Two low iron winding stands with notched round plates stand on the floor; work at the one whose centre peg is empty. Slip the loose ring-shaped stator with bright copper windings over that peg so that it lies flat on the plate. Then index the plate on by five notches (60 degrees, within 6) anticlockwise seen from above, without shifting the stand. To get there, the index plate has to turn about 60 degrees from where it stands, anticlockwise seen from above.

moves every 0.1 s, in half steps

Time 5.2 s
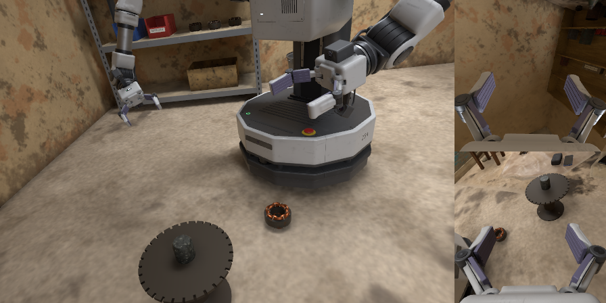C531 R422574447546540421411525461096e428483512 L517540357410523462541509409096e618468377

R500498502 L500498502
hold
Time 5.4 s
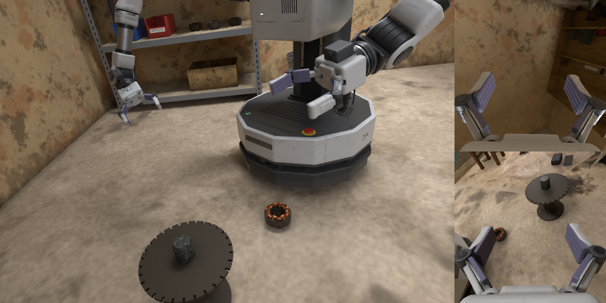C531 R422574447546541421411525461096e428483512 L517540357410523462541509409096e618468377

L499506508498504496500
L497518518495512490500
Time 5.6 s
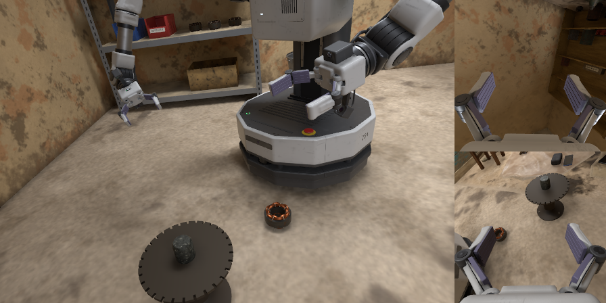C531 R422574447546541421411525461096e428483512 L517541358410524463539508408096e617468377

L494536532493522482500
L495554544490530477500
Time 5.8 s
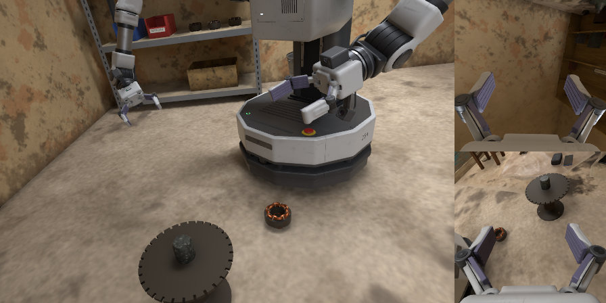C531 R422574447546541421411525461096e428483512 L516545361409528470532503405096e616468377

L498574556488540469500
L509594566485548461500
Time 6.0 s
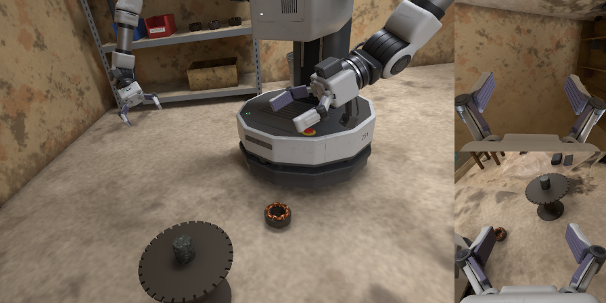C531 R422574447546541421411525461096e428483512 L516553366409537481519496402096e612468376

L521612575483556453500
L540628581480562445500
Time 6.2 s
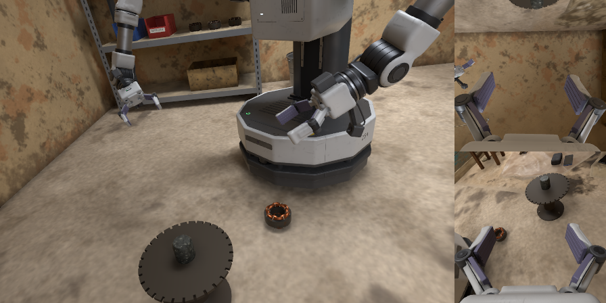C531 R422574447546541421411525461096e428483512 L519565374414550495499488401096e607469374

L562644582478570439500
L586652576475578434500
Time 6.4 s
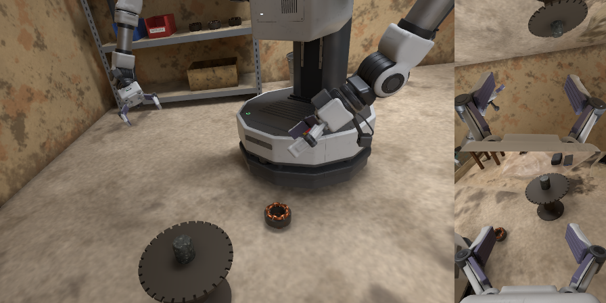C531 R422574447546541421411525461096e428483512 L525579381426567510473484405096e600471373

L611656564471584430500
L630652545467590430500
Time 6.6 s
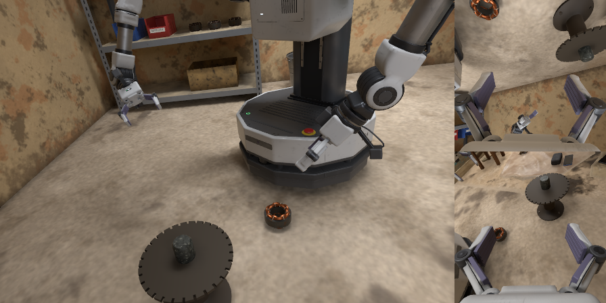C531 R422574447546541421411525461096e428483512 L536594387447583520444484419096e592474372

L642646526463596430500
L642634500457600435500
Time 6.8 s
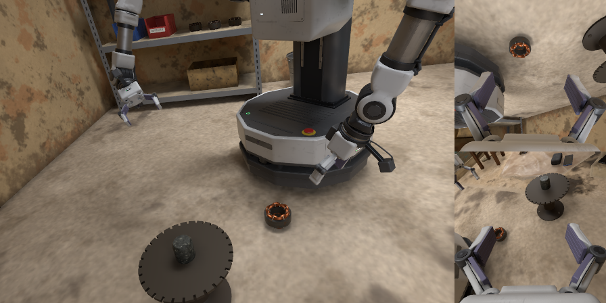C531 R422574447546541421411525461096e428483512 L550608389474594522418491443096e584479371

L631622479454604439500
L609608460452608449500
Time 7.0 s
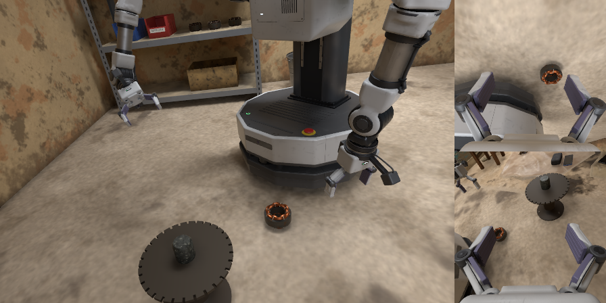C531 R422574447546541421411525461096e428483512 L562620386498599512403501475096e575486371

L577598450451610459500
L536590449454610473500
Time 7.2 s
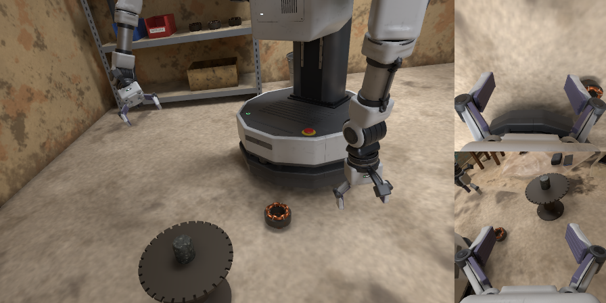C531 R422574447546541421411525461096e428483512 L569629381511599495401512511096e566495372

L497586462459610485500
L463584483464608499500
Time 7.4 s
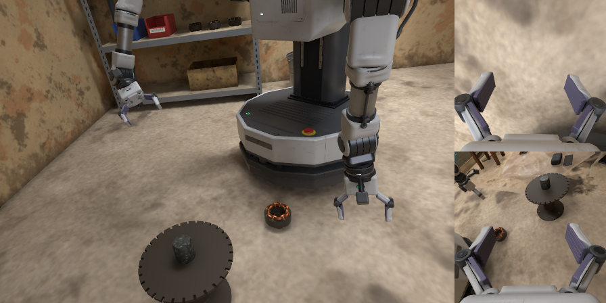C531 R422574447546541421411525461096e428483512 L568638377511597479412519544096e557505375

L435580511471602510500
L415574542477596522500
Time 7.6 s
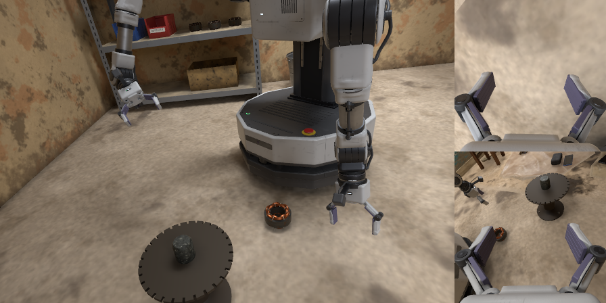C531 R422574447546541421411525461096e428483512 L561646379498595469431521569096e551516380

L407568573486590529500
L409558601494582534500
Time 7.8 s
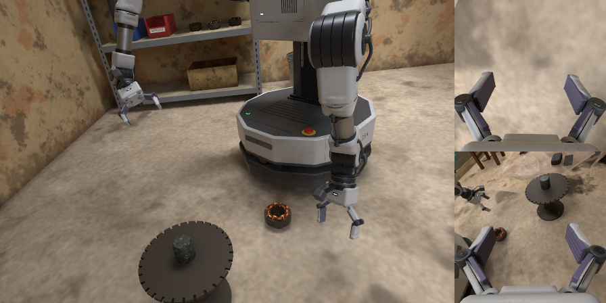C531 R422574447546541421411525461096e428483512 L552652386480593468452519586096e547525385

L416548618503572538500
L427536626507562538500
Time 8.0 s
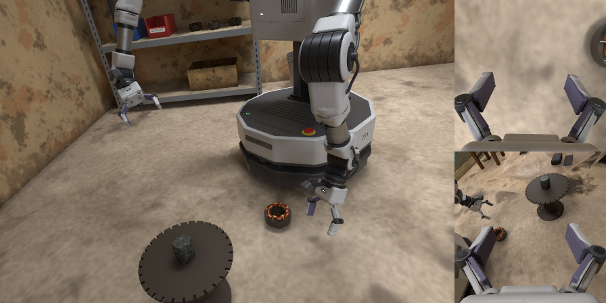C531 R422574447546541421411525461096e428483512 L544657398463590476471513595096e544533391

L439526625511552535500
L452516616512544533500
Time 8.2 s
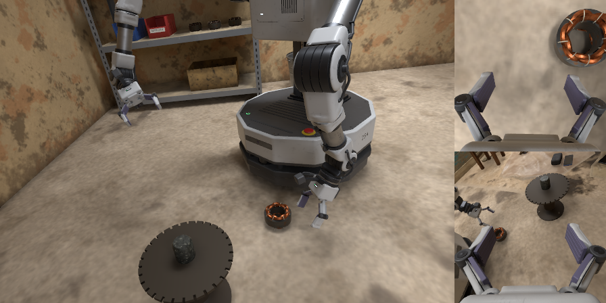C531 R422574447546541421411525461096e428483512 L539660410450585486486508599096e542540395

L465508601512534527500
L477502578512526521500
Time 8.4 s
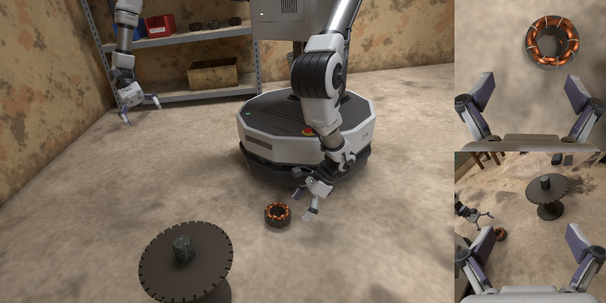C531 R422574447546541421411525461096e428483512 L536660419442581495496503600096e541545399

L486500553509516515500
L494498527
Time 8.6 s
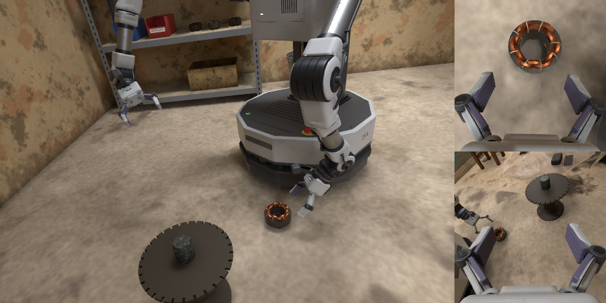C531 R422574447546540421411525461096e428483512 L534660424438579501501500600096e541547401

hold
hold
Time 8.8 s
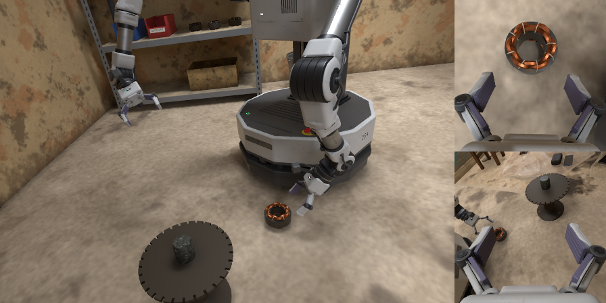C531 R422574447546540421411525461096e428483512 L534660425438578501501500600096e541548402

L500500498500502500500
hold
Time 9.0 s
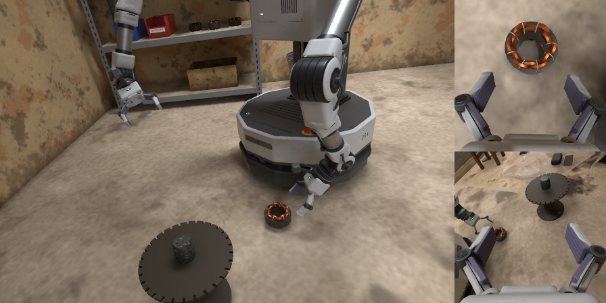C531 R422574447546540421411525461096e428483512 L534660424438578501502500600096e542548401

L498500500
L490514501
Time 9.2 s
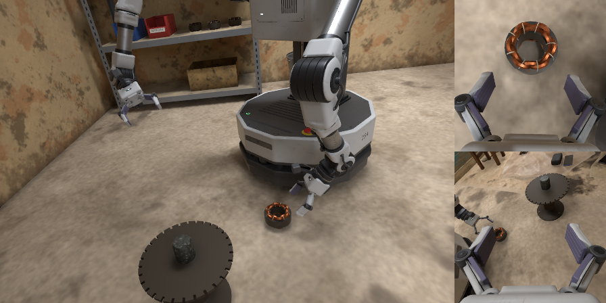C531 R422574447546540421411525461096e428483512 L534661424438578502502500600096e542548401

L478532502
L466546502
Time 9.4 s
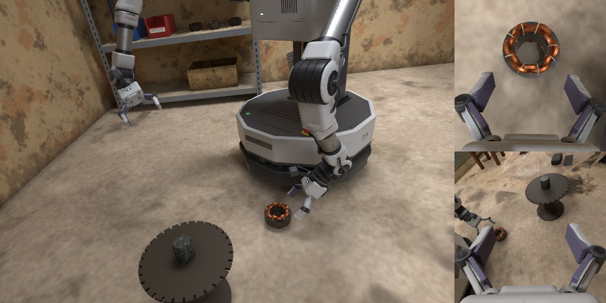C531 R422574447546541421411525461096e428483512 L531665424438578502502500600096e541549403

L460548503
L456542503
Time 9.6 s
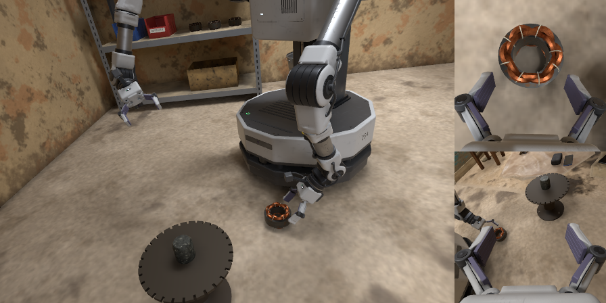C531 R422574447546541421411525461096e428483512 L527669425438578502502500600096e540552407

L456534501498500500500
L458522501
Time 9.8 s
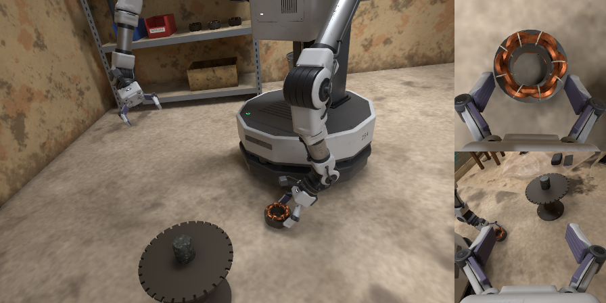C531 R422574447546541421411525461096e428483512 L523673425437578501502500600096e539555410

L464514501
L470506502
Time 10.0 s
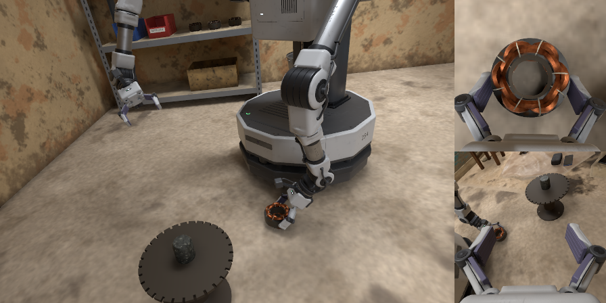C531 R422574447546540421411525461096e428483512 L520674425437578501502500600096e538556412

L478502500
L486500499
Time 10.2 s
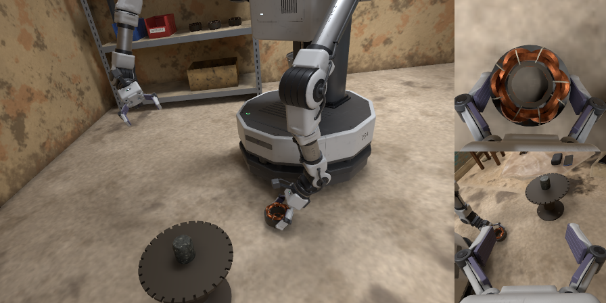C531 R422574447546540421411525461096e428483512 L518674425438578501502500600096e537555413

hold
hold
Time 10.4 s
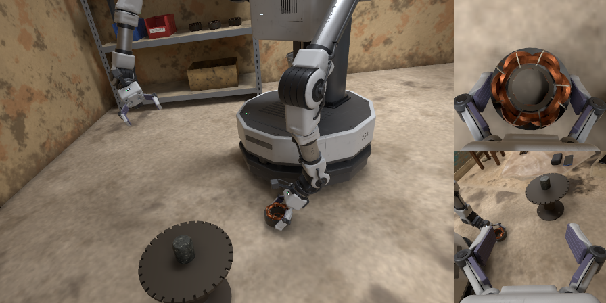C531 R422574447546540421411525461096e428483512 L517674425438578501502500600096e537555413

L500498502500500500460
L500498502500500500460
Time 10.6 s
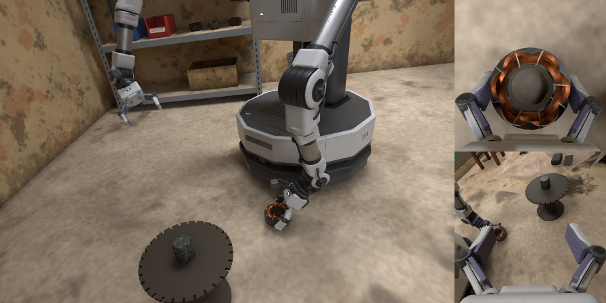C531 R422574447546540421411525461096e428483512 L517674425438578501502500600092e537555413

L500498500500500500460
L500498500500500500490
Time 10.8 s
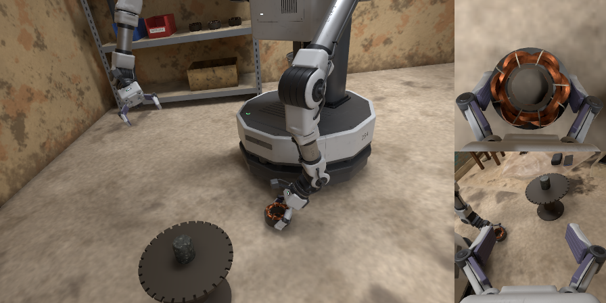C531 R422574447546540421411525461096e428483512 L517674425438578501502500600092e537555413

L500498500500500500490
L500498500500500502490
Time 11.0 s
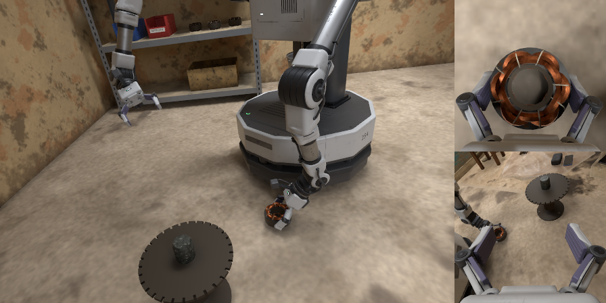C531 R422574447546540421411525461096e428483512 L517674425438578501502500600091e537555413

hold
hold
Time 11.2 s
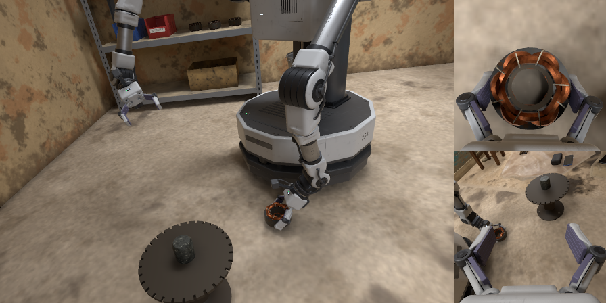C531 R422574447546540421411525461096e428483512 L517674425437578501502500600091e537556413

L500498500500500500500
hold
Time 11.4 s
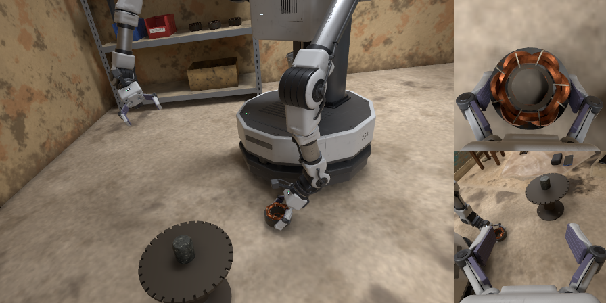C531 R422574447546540421411525461096e428483512 L517674425437578501502500600091e537556413

hold
hold
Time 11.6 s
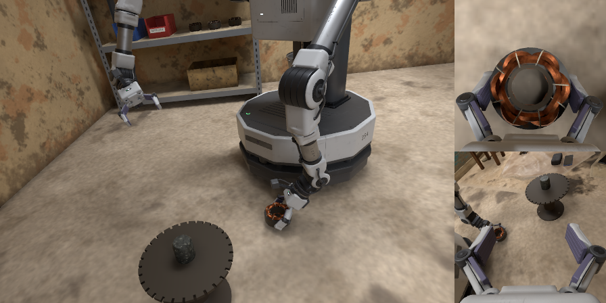C531 R422574447546540421411525461096e428483512 L517674425437578501502500600091e537556413

hold
hold
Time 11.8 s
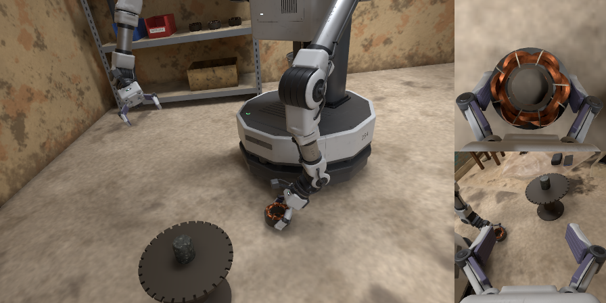C531 R422574447546540421411525461096e428483512 L517674425437578501502500600091e537556413

hold
L498472496
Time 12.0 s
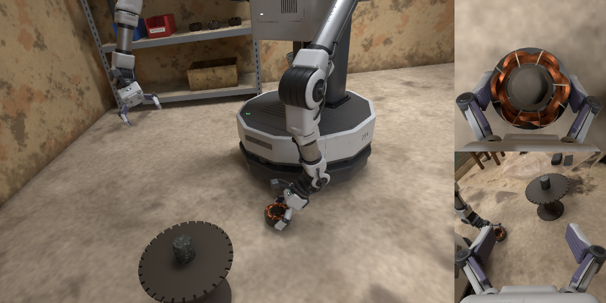C531 R422574447546540421411525461096e428483512 L517674425437578501502500600091e537556413

L493446492500498498500
L480416479500496500500
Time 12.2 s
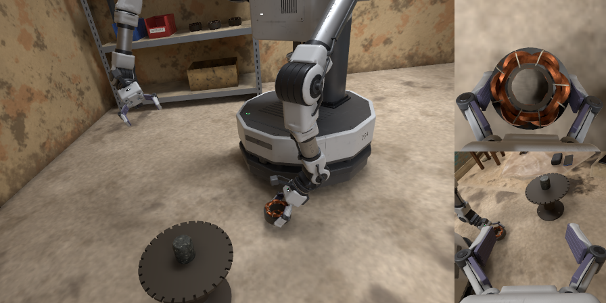C531 R422574447546540421411525461096e428483512 L517669424438579501501500600091e535552411

L472398470500494500500
L461390455500494502500
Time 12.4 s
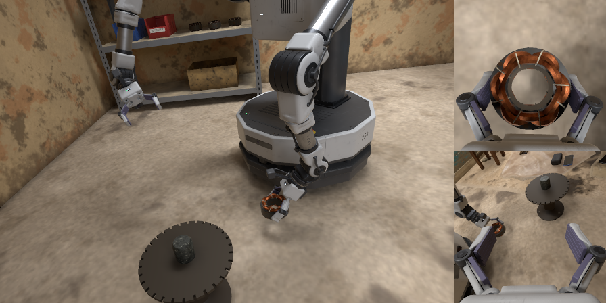C531 R422574447546540421411525461096e428483512 L514659421438579499499500600091e531544408

L454392445500494502500
L445400438500492502500
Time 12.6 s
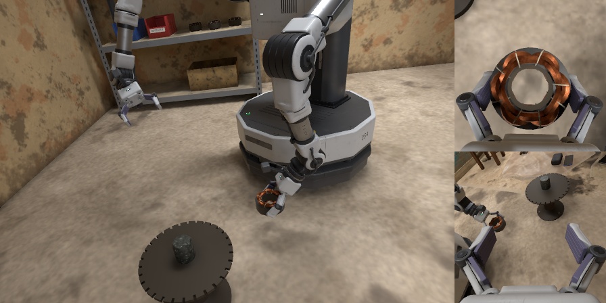C531 R422574447546540421411525461096e428483512 L509649416438578498497500600091e528533404

L443404434500490500500
L441408432500490500500
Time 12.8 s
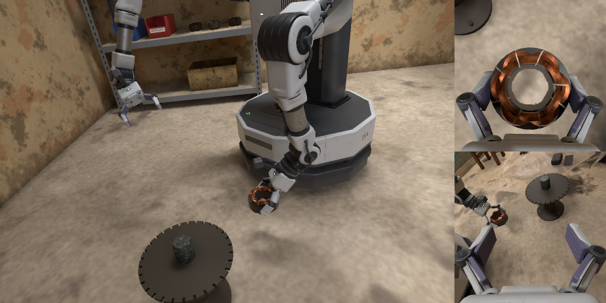C531 R422574447546540421411525461096e428483512 L504641409438579496494500600091e525524401

L439410430500490500500
L437412428500490502500
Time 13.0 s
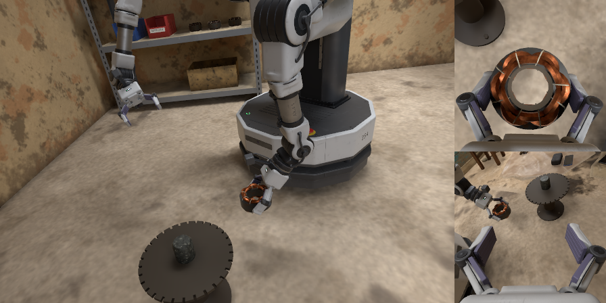C531 R422574447546540421411525461096e428483512 L498633403439579495491500600091e524514399

L437416426500490502500
L434418424498490502500
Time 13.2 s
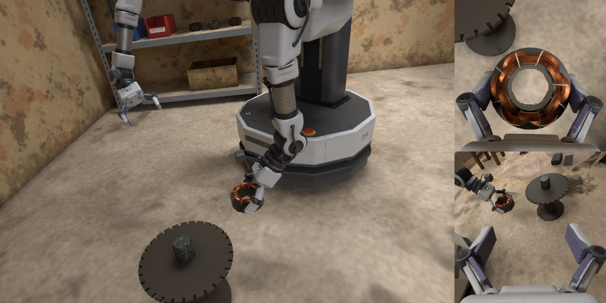C531 R422574447546540421411525461096e428483512 L491625395438578493487499599091e523506398

L432424423498490500500
L430428421498490500500
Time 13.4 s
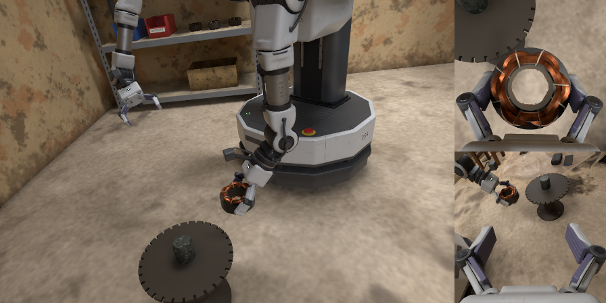C531 R422574447546540421411525461096e428483512 L485619388439579490484500599091e523499398

L428434417500490500500
L428444415500490502500
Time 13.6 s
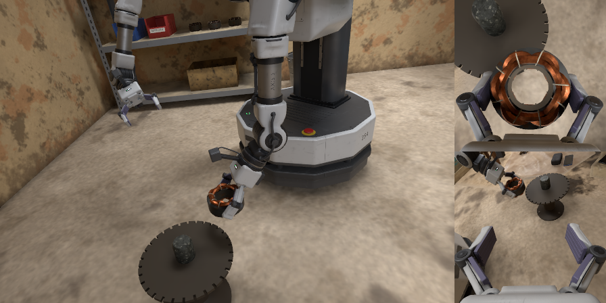C531 R422574447546540421411525461096e428482512 L477613380439579489481499598091e523494397

L426456415498492502500
L426468415498492502500
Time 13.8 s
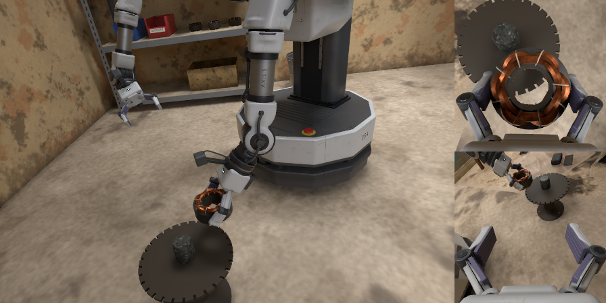C531 R422574447546541421411525461096e428482512 L470610371439578487479499598091e523493397

L430480419498494500500
L441492432
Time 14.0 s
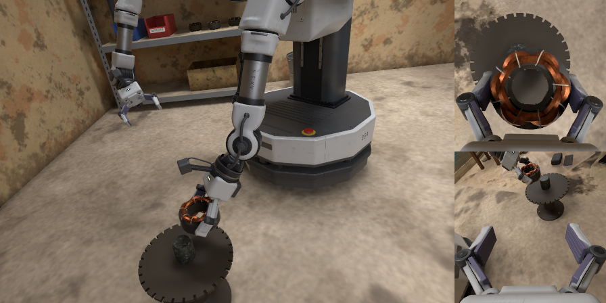C531 R422574447546541421411525461096e428482512 L463609363440579486477500597091e523496397

L456498449
L476498472498498502500
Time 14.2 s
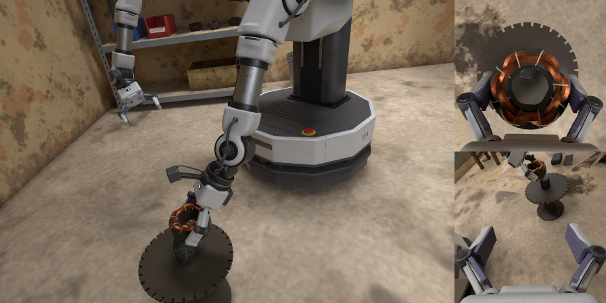C531 R422574447546541421411525461096e428482512 L459610359440579486476500597091e523500397

hold
hold
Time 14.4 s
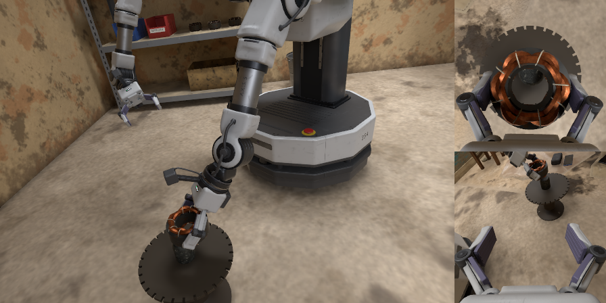C531 R422574447546541421411525461096e428482512 L458610358440578485476500597091e523502397

hold
hold
